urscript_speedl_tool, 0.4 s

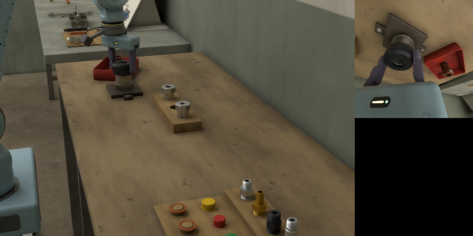R -180 411 1413, -1 100 -1, -85 0 53, 57. Camera 489, 0 38 93, 100 1 0

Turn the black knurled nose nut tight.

speedl(in_tool([-0.052, -0.023, 0.000, 0.00, -0.02, 2.06]), a=5)
rq_move(86)
